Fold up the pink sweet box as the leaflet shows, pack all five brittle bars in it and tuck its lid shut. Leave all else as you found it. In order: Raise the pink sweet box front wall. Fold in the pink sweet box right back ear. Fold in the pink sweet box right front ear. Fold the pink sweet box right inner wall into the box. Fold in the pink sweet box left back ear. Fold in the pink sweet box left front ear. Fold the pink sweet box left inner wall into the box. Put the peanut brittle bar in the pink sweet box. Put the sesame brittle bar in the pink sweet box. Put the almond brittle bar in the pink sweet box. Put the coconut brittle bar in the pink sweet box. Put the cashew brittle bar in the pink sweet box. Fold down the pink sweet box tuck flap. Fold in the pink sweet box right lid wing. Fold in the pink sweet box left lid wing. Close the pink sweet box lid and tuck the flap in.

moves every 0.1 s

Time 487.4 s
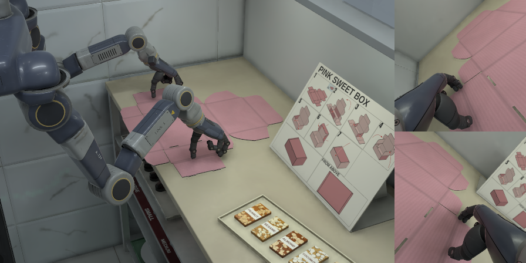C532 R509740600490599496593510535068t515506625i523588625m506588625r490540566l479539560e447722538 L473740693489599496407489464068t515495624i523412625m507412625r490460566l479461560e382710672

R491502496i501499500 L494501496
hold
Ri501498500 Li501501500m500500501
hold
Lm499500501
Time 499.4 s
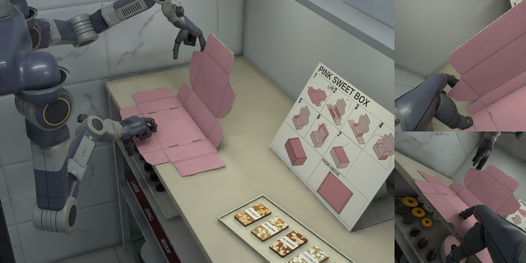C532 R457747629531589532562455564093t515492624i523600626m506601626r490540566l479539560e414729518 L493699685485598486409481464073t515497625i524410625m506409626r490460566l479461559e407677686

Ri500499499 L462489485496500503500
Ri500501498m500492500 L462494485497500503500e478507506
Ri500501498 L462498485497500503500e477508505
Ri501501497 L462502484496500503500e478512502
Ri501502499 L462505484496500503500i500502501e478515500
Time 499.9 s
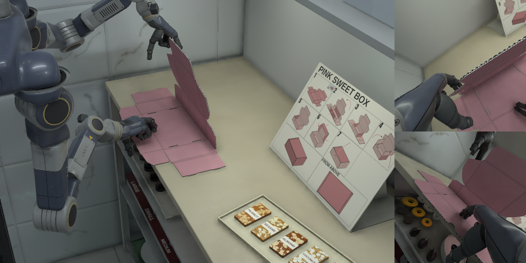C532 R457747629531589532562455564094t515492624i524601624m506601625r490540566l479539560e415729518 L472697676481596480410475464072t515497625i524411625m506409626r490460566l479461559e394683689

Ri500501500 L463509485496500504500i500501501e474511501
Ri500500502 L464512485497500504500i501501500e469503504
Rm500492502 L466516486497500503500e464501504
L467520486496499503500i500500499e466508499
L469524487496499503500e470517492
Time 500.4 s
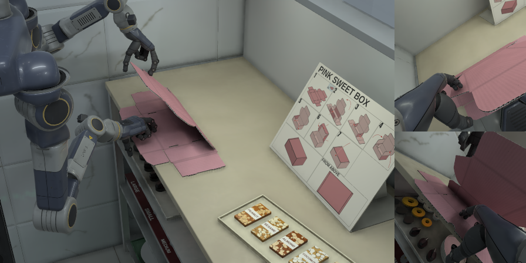C532 R457747629531589532562455564094t515492624i524602625m506602625r490540566l479539560e415729518 L452706669477594474412468465073t515497625i524411625m506408625r490460566l479461559e377687689

Ri499498500 L472528489i500499500
L480523492499500502500i500498500m500502500
L491510495499500501500
L498502498
Lm500503500
hold
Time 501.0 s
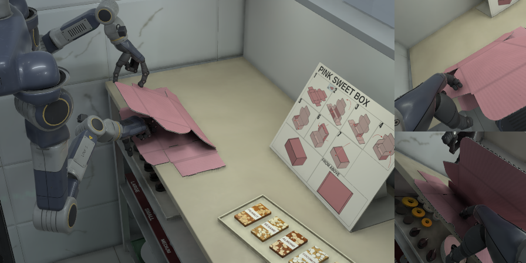C532 R457747629531589532562455564094t515492624i523601625m506601625r490540566l479539560e415729518 L446713666475593472412466466074t515497625i524409625m506408625r490460566l479461559e368695684

hold
L514486504501500500500t500494500i500509500m500509500
L530472510502501499500t500490500i500513500m500512500
Ri500499501 L538469513503501498500t500490500i500512500m500512500
L539473514504500497500t500491500i500512500m500512500e533472511
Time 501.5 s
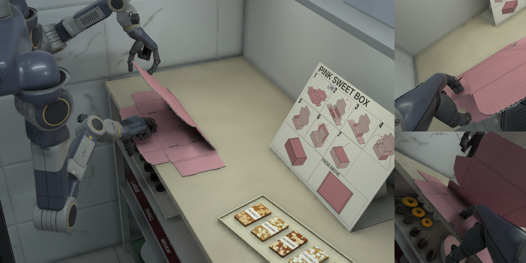C532 R457747629531589532562455564094t515492624i523601626m507601625r490540566l479539560e415729518 L459703671477594475411469465051t515487625i524422625m506421625r490460566l479461559e379687689

L541478515504500497500t500491499i500512500m500505500e532473508
Ri501499500 L543482516504501497500t500491500i500512500m500497500e533477504
L546487516504501496500t500490500i500513500e533481500
Rm499492501 L547491517504501496500t500490500i500506500e532483497
Ri500499500 L547494518504500497500t500489500i499506500e533483494
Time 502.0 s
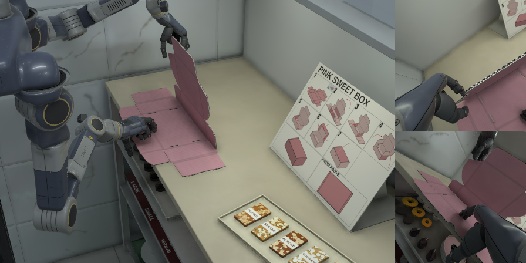C532 R457747629531589532562455564094t515492624i524601626m506601625r490540566l479539560e415729518 L484695681481596482409476465029t515473625i524439626m506419626r490460566l479461559e397674691

L546493518504500496500t500497499i499504499m500504499e533483492
L540485515504501496500t501484494i498512496m500512497r500499498l500500498e530480492
L530477512504503496500t503469486i497518493m500521495r500500497
L508481505506509494500t505462479i496520490m499522492l501500497
L487491499507514492500t504475486i497513493m499514495r500500497
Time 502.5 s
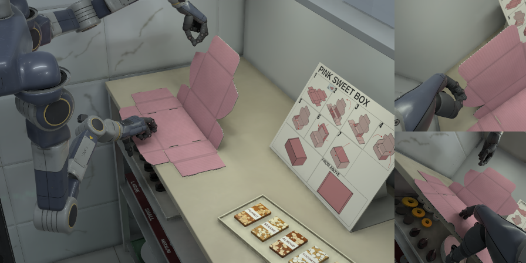C532 R458747629531589532562455564093t515492624i524601625m506601625r490540566l479539560e415729518 L498688687488599491405486473000t514447615i523451622m505441619r491460563l479461557e410665688

L477496497507515491500t501515508i500493502m501496505r500500502l500500502
L477498495506516491500t501521508i502491504m501496506
Rm500493501 L484509491503517492500t503516506i505494503m501494503r499500501l500500501
L492521487500517493500t501509503i503496502m500501501r499500501l500500501e481527498
L495528485498517493500t500502501i501499500m500504500r500500501e482529495
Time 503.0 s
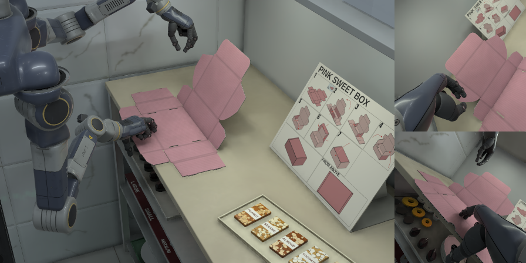C532 R457747629531589532562455564094t515492624i524601625m506601625r490540566l479539560e415729518 L490693683502600499400502503011t514465624i524441626m506436625r490460565l479461559e396677690

L495528484498518493500e483530493
L494527484498518492500t501498500i499502499m500501500e485529491
L493527484498518492500t502484495i498508497m500505497r500500498l500500499
L493528484498517493500t504474490i497513495m499510495r500500497l501500497
L493528484498517493500t503479491r500500497
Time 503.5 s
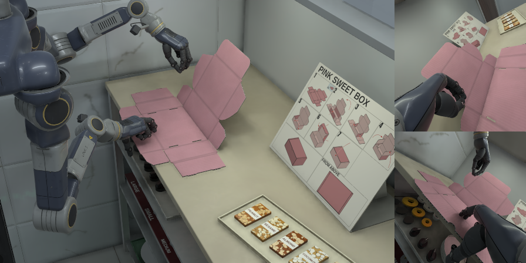C532 R457747629531589532562455564094t515492624i524601625m506601625r490540566l479539560e415729518 L487708675515599492408517536000t515453620i523447624m506445622r490460564l479461557e387693685

L492527485498518493500t500510504i501496502m500495503r500500502l500500501
L492527485498518492500t500513504i501495502m501496504r500500502
Rm500493500 L495527484497518493500
L499526483496518494500r500500501l500500501
L502526482495518495500t500501501
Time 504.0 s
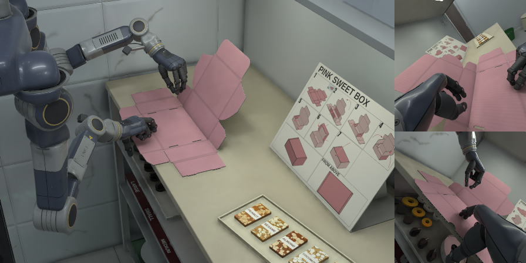C532 R457747629531589532562455564094t515492624i524601625m506601625r490540566l479539560e415729518 L485723666523595480428531562008t515465624i524442626m506441626r490460566l478461559e385704677

Ri499499500 L502526482495518495500
Rm500493501 L502526482495518495500e514502495
L503525484495517496500
Ri500498501 L502524488497512497500
Rm500492502 L501521492498507498500
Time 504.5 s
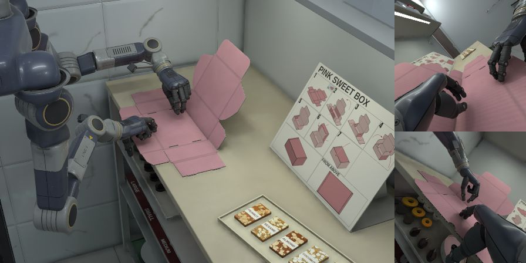C532 R457747629531589532562455564094t515492624i524601625m506601625r490540566l479539560e415729518 L486737657522591465451542577008t515465625i524442626m506442626r490460566l478461559e393706674

L500519496499504499500
L500517499
L499512499t500502500
L500510497t499506501
Lt499509502
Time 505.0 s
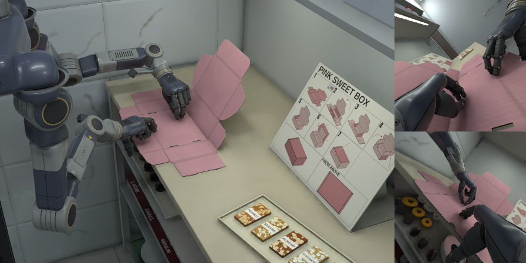C532 R457747629531589532562455564094t515492624i524601626m506601625r490540566l479539560e415729518 L486741658523590464453543577000t516457622i524442626m506442626r490460566l478461559e394706673

Lt499512503
Rt500504500i500496500m500492500 Lt499513504
R499503498t500512500i500488500m500487500 Lt499515504
R498501498m500488500 Lt499516505
R497499497499500501500t500510500i500488500m500488500 Lt498517505
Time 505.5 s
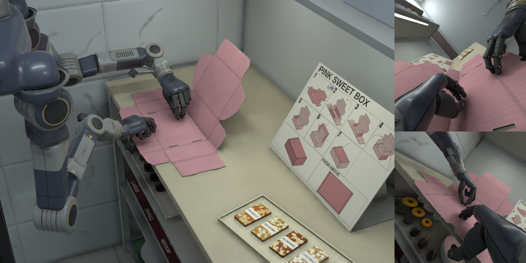C532 R457747629531590532563456564076t515504625i524594625m506596625r490540566l479539560e415729519 L486741658523590464453543577001t516458622i524442626m506442626r490460566l478461559e394706673

R497498497t500509500i500487500m500488500 Lt498518505
R497497497500500500500t500505500i500494500m500488500 Lt498520504
R498497498t500504500i500494500m500502500 Lt498521504
R498496498500499500500t500503500i500497500m500498500 Lt497522504
R499494498t501518498i499490500m500491499r500500498l500500498 Lt497522504
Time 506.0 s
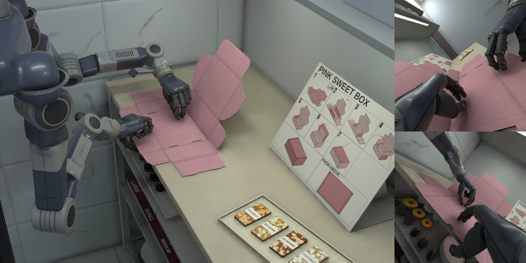C532 R456744628531589532562455564058t515512625i524583625m506588625r490540566l478539560e414729518 L486740657523590464453543577003t516460623i524442626m506442626r490460566l478461559e395706673

R500495499501500500500t503532493i499484498m500481497r500500497l501500497 Lt497523504
R501496499t503536490i499481497m500480496 Lt497524504
R502496499t499484501i501507500m500503501r500500502l500500502 Lt497525504
R504496500t498473504i501510501m500511503r500500502l500500502 Lt497525504
R506493502499502500500t498470503i501511501 Lt497526504
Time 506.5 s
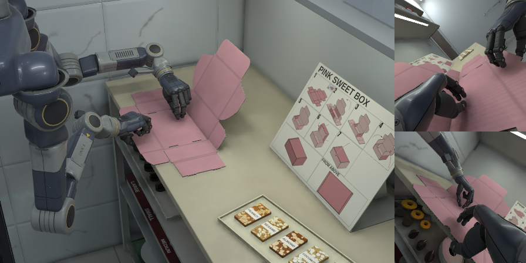C532 R457742627532589533562454563053t515513625i524581625m506581625r490540565l479539559e414729518 L486740657523590464453543577004t515461623i524442626m506442626r490460566l478461559e395706673

R507488503499504500500t499486500i500503500r500500501 Lt497527504
R507484504500504500500t500501500m500501500
R509482504500504500500t500507500m500499500 Lt497528503
R513480504500504500500t500510500m500499500
R517478505500505500500t500513500 Lt498528502
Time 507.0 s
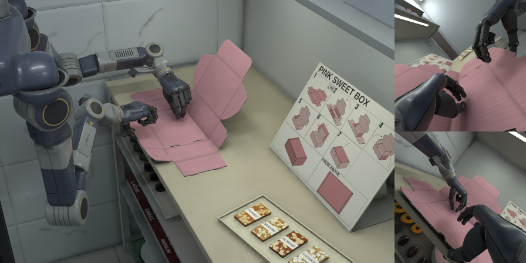C532 R461733629534589530567455559065t515502624i524582625m506582626r491540566l479539559e421729524 L487740657523590464453543577006t513462624i524442626m506442626r490460566l478461559e395706673

R521477507500506500500t500515500 Lt499529503
R524479509501507499500t500517500 Lt501528503
R528486511500506499500t501518500 Lt502528503
R530492511500505500500t501515499 Lt503528503
R531498511t501513499 Lt504528503
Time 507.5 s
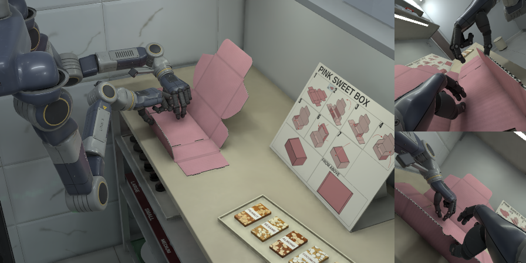C532 R474725633537589526573455551053t515513624i524582625m506581626r491540566l479539559e432727535 L487740657523590464454543577007t512463623i524442626m506442626r490460566l478461559e395706673

R530505511 Lt504528503
R528512511 Lt505528503
R524515509
R515511505t500506500 Lt505528504
R507505502t500506500 Lt506528504
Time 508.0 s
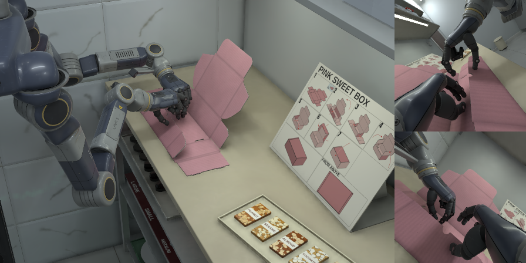C532 R484729638536589526573455551053t515513624i524582625m506581626r491540566l479539559e436726538 L487740657524590464454543577007t513463623i524442626m506442626r490460566l478461559e395706673

R505505501500501499500t500507500
Rt500507500 Lt507528504
Lt508527504
Rt500507500
Lt509528503
R503505499 L497512499
R496500497 Lt509527503
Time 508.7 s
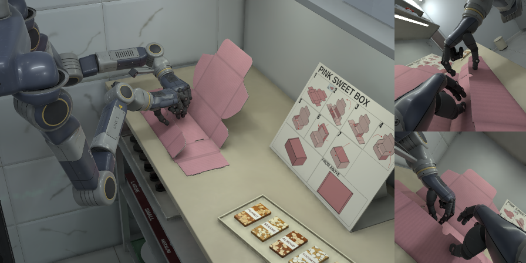C532 R484729638537589526573455551054t515513624i524582625m506581626r491540566l479539559e437726539 L487740657524590464454543577007t513463624i524442626m506442626r490460566l478461559e395706673

R488494494t499506500 Lt510527503
R482491492
R480491491t499502500
R478494491t500501500 Lt509528504
R477497491500499500500t500499500
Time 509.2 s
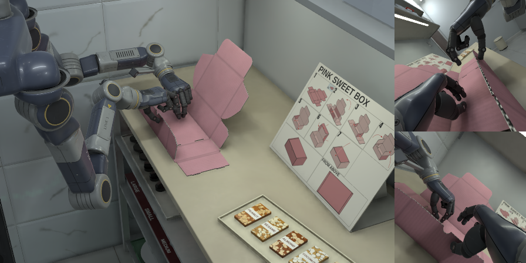C532 R475725634537589526573454551050t515517625i524582625m506581626r491540566l479539559e433727536 L487740657524590464453543577007t515463623i524442626m506442626r490460566l478461559e395706673

R478499491500497500500
R481499493500496500500t500497500
R488499496t500496500
hold
Lt510527503
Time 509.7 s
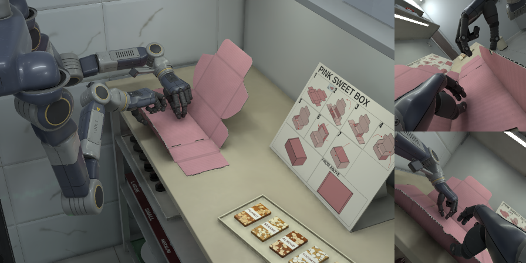C532 R467724631536589528571454554053t515513625i524582625m506581626r490540566l479539559e429728533 L487740657524590464454543577007t515463624i524442626m506442626r490460566l478461559e395706673

hold
R498498499 L495508499501499502500t510532502i500495499m500495499
R492486497 L490489501502493503500t510543500i500487500m500487500
R488475495 L486471504504486504500t506542499i500488500m500488500e472504504
R498478491501499502500 L487469503503483504500t502529496
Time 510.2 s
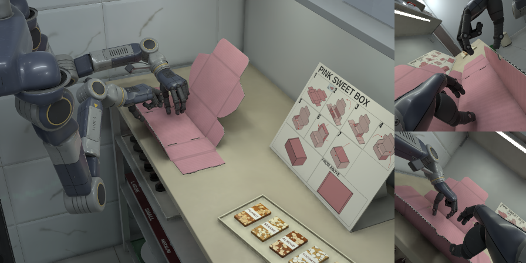C532 R465719630536589528571455554054t515512625i524582625m506581626r491540566l479539559e430728535 L484734658524592469444539573053t525499625i524431626m506431626r490460566l478461559e388708673

R510489486503499506500 L491478499502482503500t494489500
R520497483504499508500 L495486495501481503500t492475502
R524500483505499509500 L496490494501481503500t493475501
R524501483505500509500 L496491494501482503500
R523500483505500508500 L495492495501482503500t498494499
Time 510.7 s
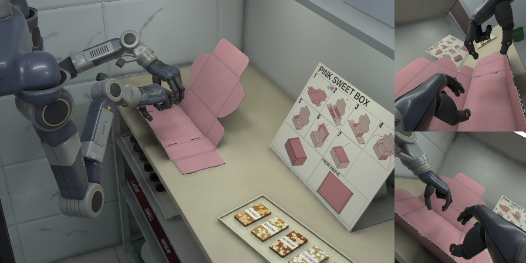C532 R474716623523591535576461552054t515512625i524582625m506581626r491540566l479539559e428728530 L481726657527594481420533550036t516480625i524429626m506429625r490460566l478461559e377713669

R523500483504499508500 L495492495501482503500
R524500483504499509500 L495492495501481503500e491506491
R524500484505499509500 L496491495501481502500e494505492
R524501484505499509500 L496492494501482503500
R524501483505499508500 L496492494501482503500
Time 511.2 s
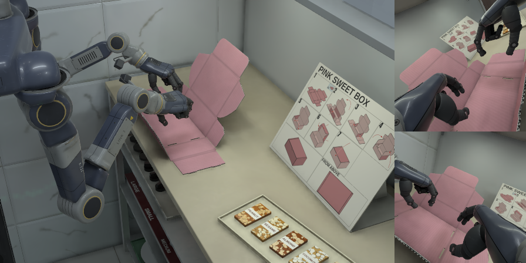C532 R487717614506590543581470551054t515512625i524582625m506581626r491540566l479539559e429728529 L479722656527596492406528519034t515478624i524429626m506429625r490460566l478461559e373716664

R523501483505499508500 L496492494501482503500
R523501483504500509500 L496492495501481503500
R523500483504500509500 L496492495501481503500
R524500484505499508500 L496492495501482503500
R524501484505499508500 L496492495500482503500
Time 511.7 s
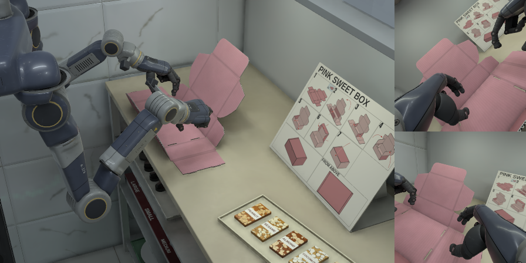C532 R500717606491586551584479550054t515512625i524582625m506581626r491540566l479539559e434727529 L477718654522597502404522486034t515478624i524429626m506429625r490460566l478461559e378719660

R524501483505499509500 L496492495501481503500
R521500484504499508500e518495497 L497492495501483503500
R513499490502500505500 L498495497501489502500
hold
L498499500500500500500
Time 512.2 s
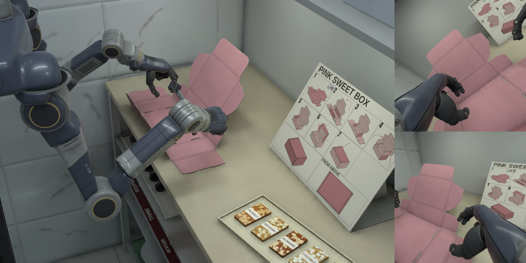C532 R508717600481581555586486550054t515512625i524582625m506581626r491540566l479539559e441726528 L476715652517598508409519463034t515478624i524429626m506429625r490460566l478461559e385718661

hold
hold
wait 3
L499500500
hold
L499500499
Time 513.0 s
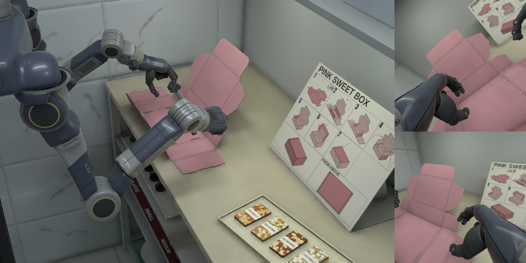C532 R508717600481581555586486549054t515512625i524582625m506581626r491540566l479539559e441726528 L475715653517598507409519464034t515478624i524429626m506429625r490460566l478461559e385718661

L499500499
hold
B496500500
B484500499
B469500498
R495497497501500499500 B462500497
